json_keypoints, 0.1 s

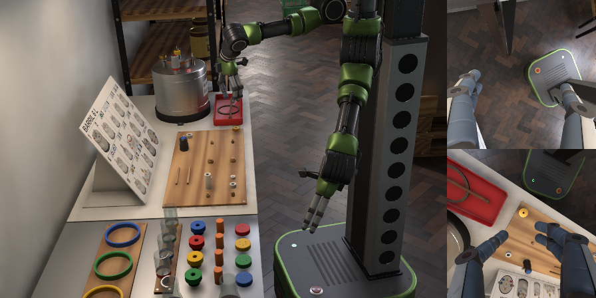R 361 -238 143, -3 9 -100, -40 91 9, 43, tips 0 -31 145, 12 30 146, -12 30 146. L 240 340 12, 21 -27 -94, -52 -84 12, 126, tips 0 75 145, 12 -74 147, -12 -74 147. Base. Camera 670 1498 868, -14 -87 -47, -98 19 -6
{"right": {"points": [364.5, -248.5, 262.7, 373.4, -267.0, 140.3, 347.9, -209.4, 146.1], "thumb": [0.0, -30.6, 145.4], "index": [11.5, 29.6, 146.1], "middle": [-11.5, 29.9, 146.2]}, "left": {"points": [214.6, 371.9, 124.5, 201.6, 278.1, 20.7, 278.3, 401.2, 2.8], "thumb": [0.0, 75.2, 145.4], "index": [11.5, -74.1, 146.5], "middle": [-11.5, -74.1, 146.5]}, "base": [0.0, 0.0, 0.000]}

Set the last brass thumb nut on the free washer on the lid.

{"right": {"points": [354.2, -232.7, 201.6, 365.7, -252.9, 79.5, 335.6, -196.1, 84.3], "thumb": [0.0, -31.4, 145.5], "index": [11.5, 30.3, 146.2], "middle": [-11.5, 30.6, 146.3]}, "left": {"points": [214.7, 371.8, 124.6, 201.6, 278.0, 20.7, 278.3, 401.1, 2.8]}}
